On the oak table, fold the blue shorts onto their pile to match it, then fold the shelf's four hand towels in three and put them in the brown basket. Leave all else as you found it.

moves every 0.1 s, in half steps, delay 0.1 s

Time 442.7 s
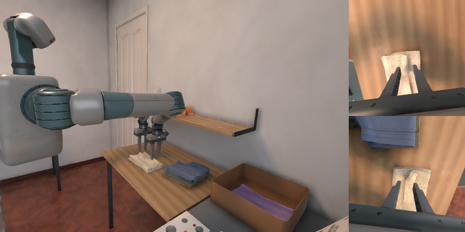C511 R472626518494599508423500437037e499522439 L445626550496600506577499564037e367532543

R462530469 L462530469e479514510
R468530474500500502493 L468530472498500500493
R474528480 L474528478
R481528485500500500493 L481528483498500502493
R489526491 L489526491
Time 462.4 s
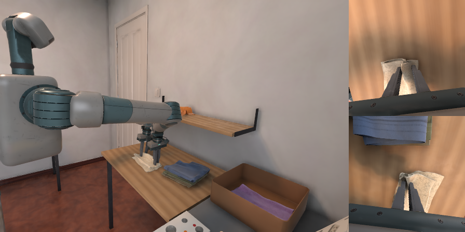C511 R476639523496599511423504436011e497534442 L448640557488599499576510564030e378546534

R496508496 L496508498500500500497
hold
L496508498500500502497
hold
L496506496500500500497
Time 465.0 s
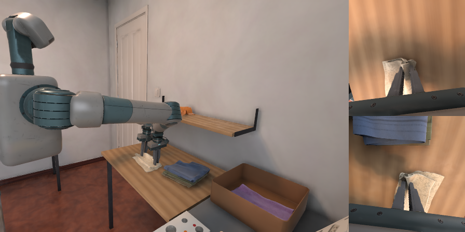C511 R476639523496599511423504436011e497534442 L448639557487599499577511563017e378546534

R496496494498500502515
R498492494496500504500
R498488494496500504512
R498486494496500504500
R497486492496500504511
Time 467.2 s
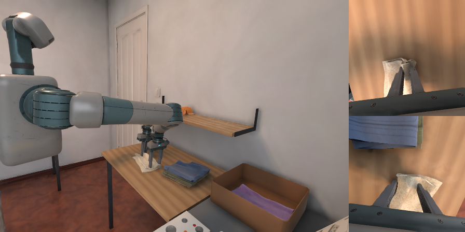C511 R474640518491599506423497436062e498535439 L448639557487599499577511563017e378546534

hold
R498508498502500500495
hold
R500508498502500498497
hold
R500506500500500498495
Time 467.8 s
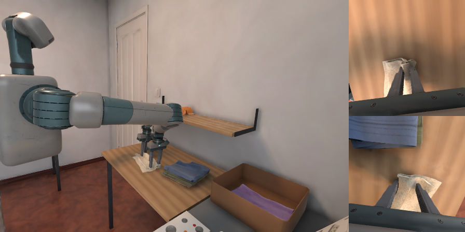C511 R474640518491599507423497436054e499535439 L448639557487599499577511563017e378546534

hold
R500506500500500500495
hold
R500508498502500498495
R500508498502500498500
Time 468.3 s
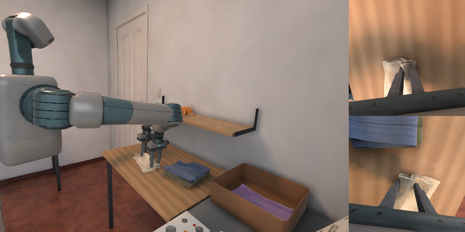C511 R474640518491599506423497436040e498535439 L448639557487599499577511563017e378546534

R502508500502500498495
R502506500500500500500
R502508500500500500495
hold
R500508498500500500495
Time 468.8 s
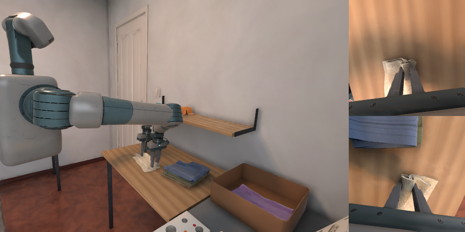C511 R474640518490599506423496436031e498536439 L448639557487599499577511563017e378546534

hold
R502506498500500500495
hold
R502508500500500498495
hold
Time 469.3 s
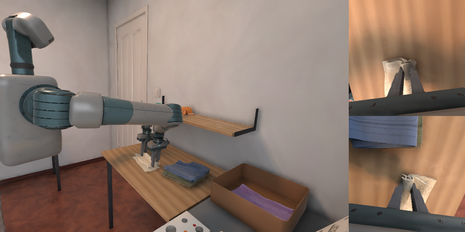C511 R474640518490599506423496436019e498536439 L448639557487599498577511563017e378546534

R500508500500500498495
hold
R500508498502500500495
R500506498
hold
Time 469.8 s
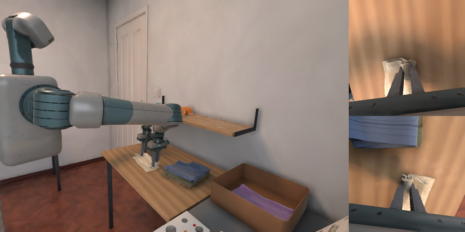C511 R474639518490599506423496436015e498536440 L448639557487599499577511563017e378546534

hold
R500498498500504498495 L496496498504504496500
R498486498500510498500 L496486496508510493500
R498476498500514498505 L491474493509512491500
R496466498502514498500 L489466491507512489505
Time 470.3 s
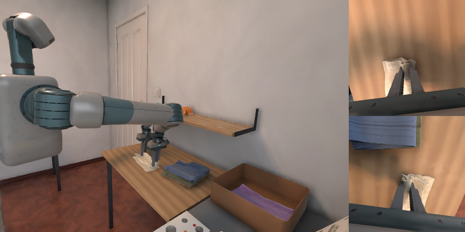C511 R474638518491599506421496439014e499535439 L447638557489599501579507561016e376545536

R494456494504508496505 L487458487507508489500
R491450493507500491500 L485452485507502487505
R487446489507496489500 L481446481509498487500
R483444485509494487500e508450493 L476444480507494487500
R481442481507496489500 L474440478507494489500
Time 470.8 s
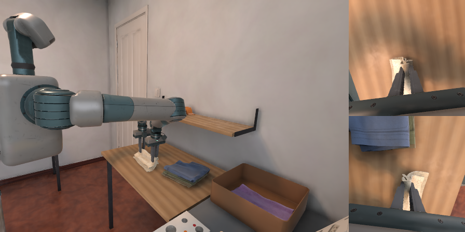C511 R472629517496599510419503441014e501528437 L445629554498600508581497559015e365538544

R478440480507494489500 L472440474507494489500
R480438479507494489500 L472438472509494489500e455458521
R480438479509492489500 L470438470509492489500e455458519
R480436477509492489500 L468436468509490489500e455456517
R478434474509490489500 L467434466507490489505
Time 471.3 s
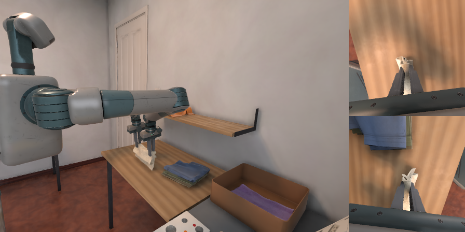C511 R468617513504599516423513438014e503517434 L439617549506599515577486562015e354529549

R478434472509490489500e503448486 L465434462507490489500
R478434472509490489500 L465434460507490489500
R478436472509490489500 L465436458509490491500
R478438470507490489500 L467436458509490491500
R478438468507490489500 L467438456509490491500
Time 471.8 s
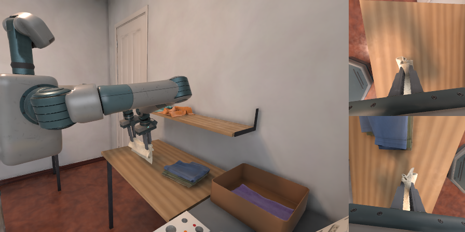C511 R464603508510597524429524434014e505506429 L432603541513597522571476566014e345520552

R479440465507490491500 L467440454507490491500
R479442465507488491500 L466442452508490493500
R481444463508488493500 L468444450508488493500
R481444461507488491500 L470444448508488493505
R481448461508490493500e502462474 L470450450508488493500
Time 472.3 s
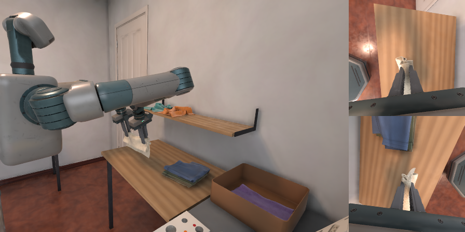C511 R460591501514594530436532430014e506497424 L425591532517594529564467569014e341513553

R486462471506492496500 L479464463
L488480479
L495492492
R500500500500500498500
hold
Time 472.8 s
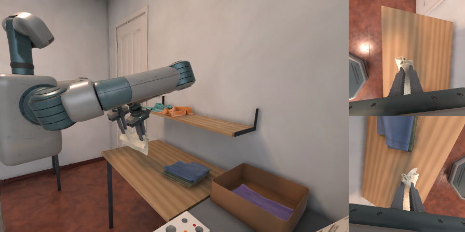C511 R458585496515593534440535429014e506492420 L422585526518593532561464571014e341509552

hold
hold
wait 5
L500500498
hold
hold
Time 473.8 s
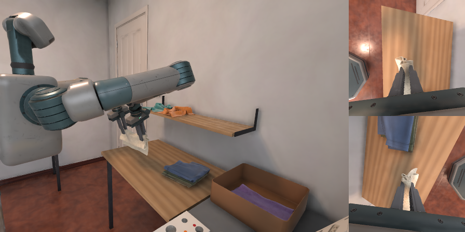C511 R458585497516593534440536429014e506492421 L422585526518593532561464571014e341509552

hold
hold
B503499493
B509498482
L502498500 B517496469
B523494458
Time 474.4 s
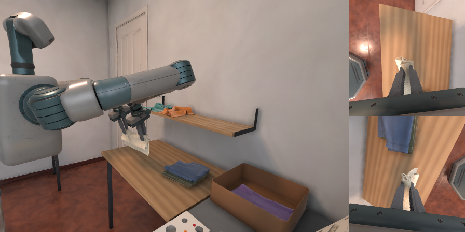C511 R461585495517593533438536430014e508492418 L426585525519593532562464569014e346509554

B528493447
B532492438
B536490431
B538489427
B539489425
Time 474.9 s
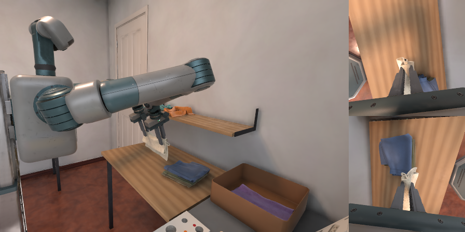C511 R493585481523593529425536444014e522492395 L465585518525593527575464555014e392509561

L500498496500500500505 B539489424
B538489426
B535490431
L496496498502502500500 B532491438
L496496498 B528492447
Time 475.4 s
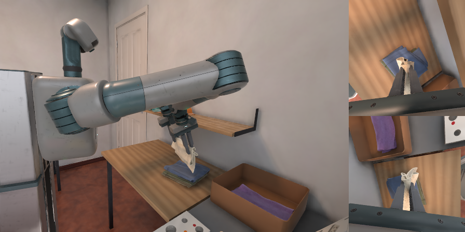C511 R529586451530593522413536467014e533492361 L512585494531593519587464533013e454509556

B522494457
B516496468
R494496500 B510498481
hold
hold
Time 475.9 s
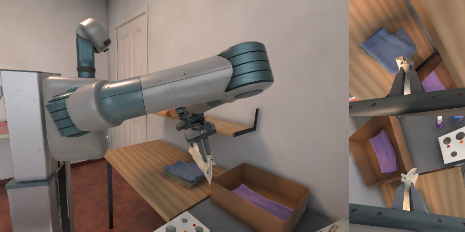C511 R544585431533593518409536480014e535492342 L534585477533593515591464519013e485509546

B500500500
hold
hold
hold
hold
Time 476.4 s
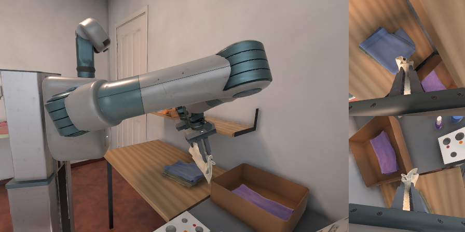C511 R544585431533593517409536480014e535492342 L534585477534593515591464519013e486509546

hold
hold
hold
hold
hold
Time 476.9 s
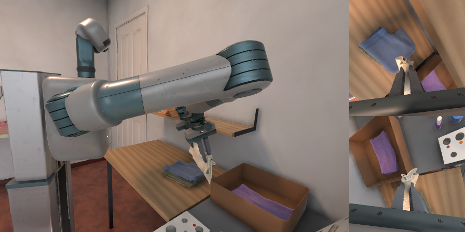C511 R544585431533593517409536480014e535492342 L534585477534593515591464519013e486509546

hold
hold
hold
hold
R516496477502494496500 L508496475502494496500
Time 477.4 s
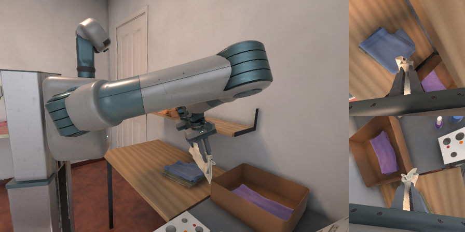C511 R544585431533593517409536480014e535492342 L534585477534593515591464519013e486509546

R535494453503488492500 L518494451503490492500
R549492436505486488500 L529492432505486488500
R555492432507484487500 L533492425507484485500
R559494435507484485500 L533492429505484486500
R560494441507484485500e469518412 L533494433505482486500
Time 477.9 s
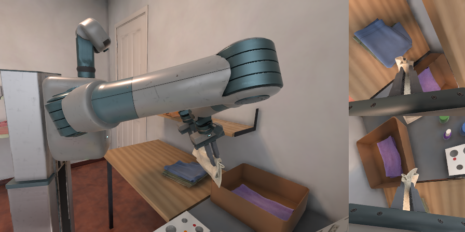C511 R552584421537590523413542474014e532494329 L539584466538590521587458526013e494509536

R562494447505482486500 L534494437503482486500
R563494451505482486500 L534496439503484484500
R563494453505482486500 L534496441503484484500
R563494455505484486500 L534496443505484486500e534504413
R565496457505486486500 L536496443505484486500e530500416
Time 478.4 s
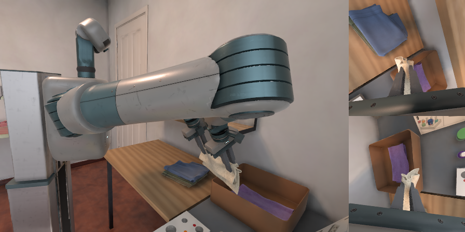C511 R565584410542585532422551465014e525498311 L546584453544585528578448535013e503510518

R567496459505486488500 L542496445505484488500
R573498461507486487500 L550498448505486488500
R579500462507486487500 L558500450505486488500
R586502466507488487500 L565504453507488487500
R588504471507488487500e497512492 L569504459507488487500
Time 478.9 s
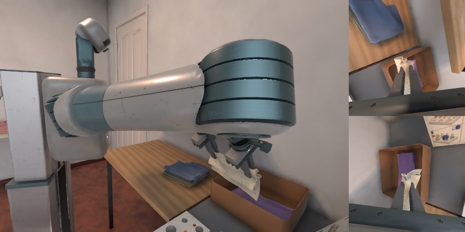C511 R581584401545580540430559460014e520502301 L557584441547580537570441540013e509511499

R587506480507488487500e504512502 L570504469507488487500
R583506488507488487500 L567506479505488488500
R576506500505488488500 L562508491505488488500
R571508511505488490500 L556510504505488488500
R564514523505490490500 L551514516505492490500
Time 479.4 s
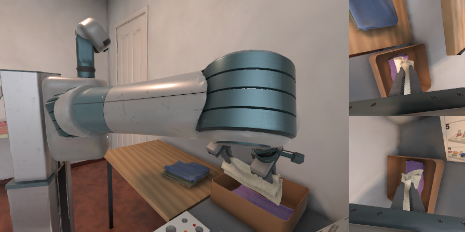C511 R599586398547574548439566457014e520505301 L571586435549575545561434544013e511514484

R558520532505494492500 L548520525505494490500
R557528536505496492500 L548530531505496492500
R557536540505498492500 L551538534505498492500e501528488
R557544540505498492500 L555546538505498492500
R557548540505498492500e537544563 L557548538505498492500
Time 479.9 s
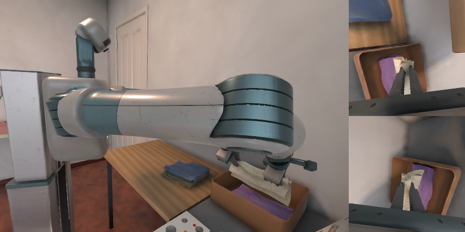C511 R613592404549570553445571456014e527510309 L583592440551570550555429543013e511519480

R555550540505498492500 L555552540505498492500
R555550540505498492500 L553552540505498492500
R553552540 L551550540
R551550538 L549550539
R547550541 L547550539500500498500
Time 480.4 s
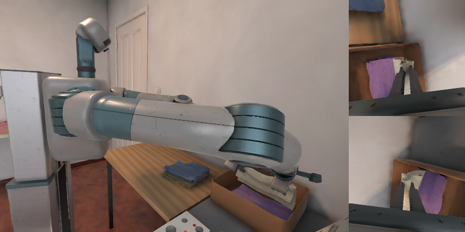C511 R625604413550566556449575458014e533520321 L595603448553566553551425542013e511528477

R545552541 L545552541
R543554541 L543554543498500500500
R539552539498500500500 L541552541
R526536528 L528536530
hold
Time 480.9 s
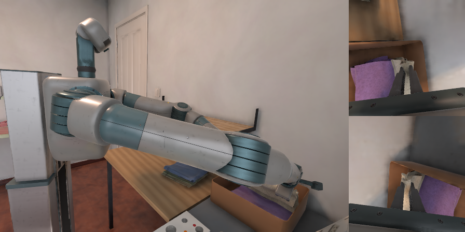C511 R635615421550566556449574457014e537537335 L605615457552567553552426542013e510538475

hold
hold
hold
hold
hold
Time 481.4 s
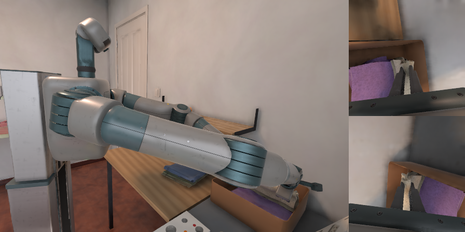C511 R636617422550566555449574457014e537540338 L606616458553566553552425542013e510540474

hold
R494494504 L496496502
hold
hold
R494496502
hold
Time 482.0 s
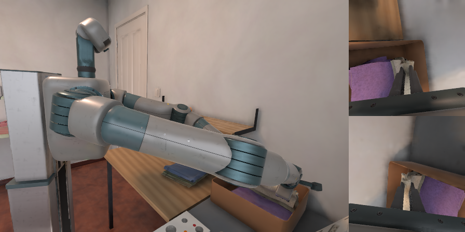C511 R636617422550566555449574457014e537540338 L606616458553567553552426542013e510540474

hold
hold
R494506502500500502500 L496508502498500500500
R494514502498500502500 L494518502496500502500
R492522503496500504500e502516522 L492526503496500504500
R492524501496500504500 L492526503494500504505
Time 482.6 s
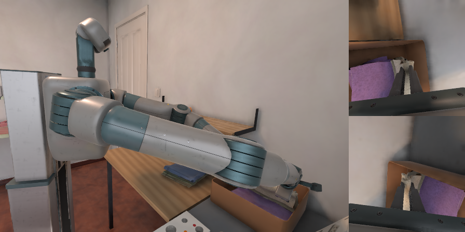C511 R636618422550567555448574457014e537541339 L606618458552567552552426543013e510541474

R490524499494500506500 L492526499494500506500
R486524495493502509500 L490524495493500509500
R483522491491500511500 L483524489491500511500e497510486
R479522486489500511500 L479522487489500511500
R479520486489500511500 L477520486489500511500
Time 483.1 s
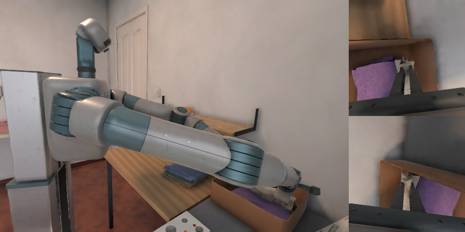C511 R634624422546572552444569455014e538542342 L605624457549572549556431546013e509544474

R477520486489500511500 L479520486489500511500
R477518486491500511500 L479520486491498511500
R477518484491500511500 L477518486491498511500
R477516484491500511500 L475516484491500511500
R477514484491500511500 L477514484491500511500
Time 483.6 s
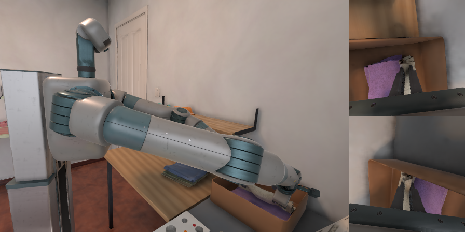C511 R630629418540579547439561450014e538541342 L601629454542579544561439551013e509545474

R481508489 L481510489493500509500
hold
hold
hold
hold
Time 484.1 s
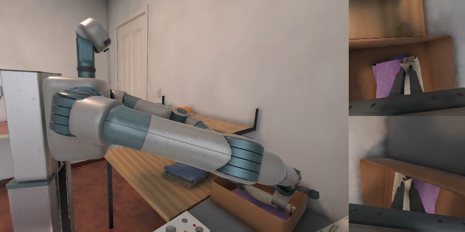C511 R628631416536582544436556448014e538541342 L598631452538583541564444553013e509546474

R490496495494500504500 L490496497496500504500
R485494491491500509500 L485494491493500509500
R483492489489500511500 L483492489491500511500
R483492491491500511518 L485492491491500511519
hold
R492494499496500504536 L494494500496500504523
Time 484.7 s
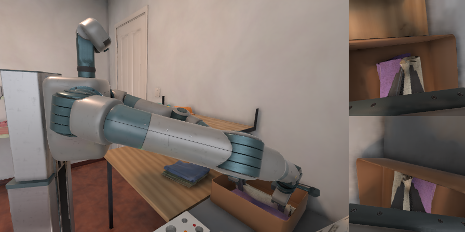C511 R626630414532586540433550445017e538539343 L596630450534586537567450555030e509545475

R496492500 L494492500
R496488500498500500518e503494512 L496490502500500500517
R496484500 L496486500
R494480500500500498500 L496480500
R494472498502500498500 L494472500502500496500
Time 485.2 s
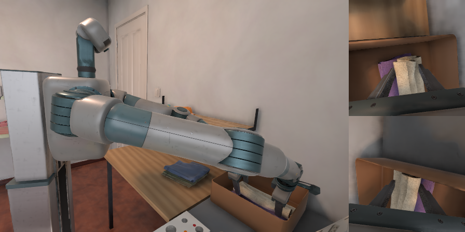C511 R625629414530587539432548444071e539536344 L595629450532587536568452556071e509544476

R494462498506500494496 L492464499504500494496
R492454499508500493500 L492456499505500492500
R492448497507500491495 L492448497507500491495e504468504
R492444497507500491500 L492442499507500491500
R492442497507500491496e496470470 L492444499507500491496
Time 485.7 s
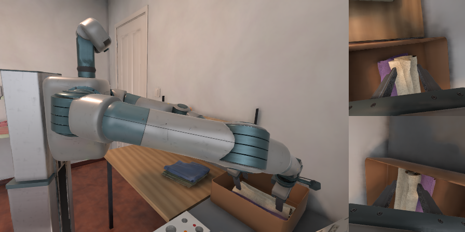C511 R624622413534585541434553446062e538532338 L595622449536585539565447554062e510539479

R492458499506500494500 L494458498506500494500
hold
R496490502
hold
hold
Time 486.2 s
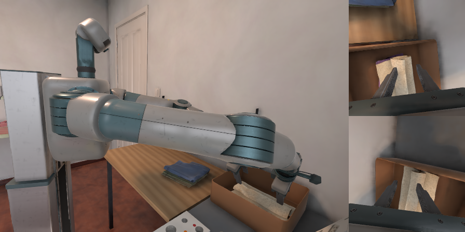C511 R624615413537582544436557448058e537526333 L594615448540582542563443552058e511534480

hold
hold
R496488502496502504503 L485470487504500496497
R498480504494504506506 L472442474506500494500
R499476508493504511500 L459422465509500489497
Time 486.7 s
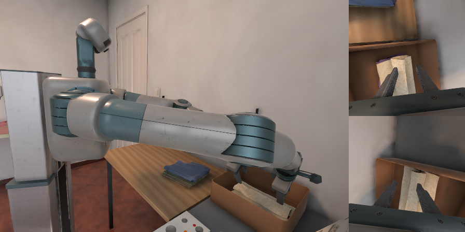C511 R624614413536582543435556448064e537526333 L593613447541581542563442552055e511534480

R497480510493508511506 L449418466507500489495e504446496
R497484514495516512500 L439426464504502494500e502448504
R497488518499526514505 L431432465498502498500
R495492520503532516500 L423440466494504502500
R496494522505534516505 L417442468490504505496
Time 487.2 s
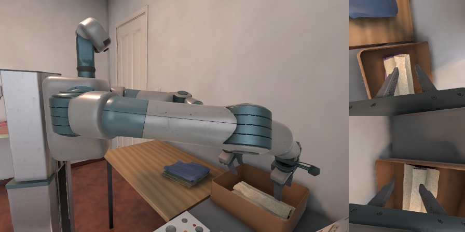C511 R624611415533587537425548454075e539522339 L582597439545577544560437549050e511523481

R492494525505534516500 L414442472490504505500
R492494527505536516506 L414442474490502505500
R490494529505536516500e508490550 L422440480490502505500
R490498527505538516505 L429440487488502505500
R490500529505540516500 L434436497486504505500e491460541
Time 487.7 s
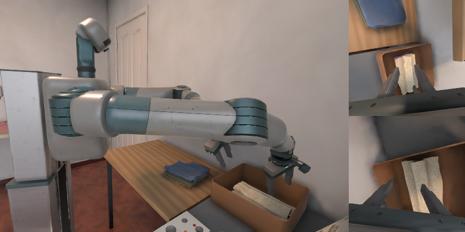C511 R623610421531589533411540477091e540520346 L565585434545581537563442552046e511515488

R490502527505542516506 L436432505486504505497
R488500529505542516500 L437428511486504505500
R488500527505542516506 L437424517484504505500
R488502529505542516500e504502556 L437422521484504505500
R488504529505542516505e502502556 L440424524484506507500
